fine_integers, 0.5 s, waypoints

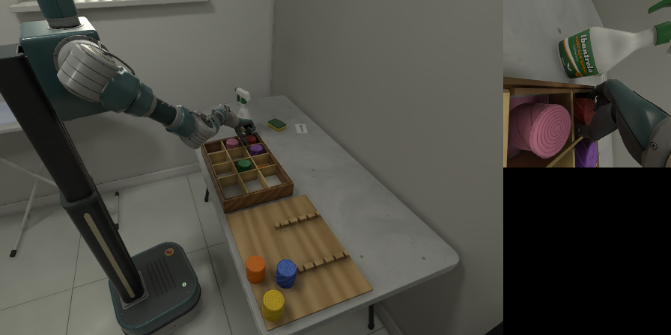R 639 89 73, 31 -40 -86, 81 59 1, 33, tips 15 13 124, 15 80 125, 6 43 73, -10 40 66, -21 39 59. Base. Camera 47 -879 815, 41 66 -63, 85 -53 0
63881,8893,7294,12017,23606,-3075,3300,1488,1341,12434,1508,7975,12515,623,4307,7346,-953,3989,6553,-2141,3933,5890,0,0,0

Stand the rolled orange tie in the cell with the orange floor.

63803,8792,8735,12014,23610,-3084,3866,1496,975,12435,1510,8314,12512,624,4311,7377,-955,3994,6588,-2138,3935,5967,2,9,0
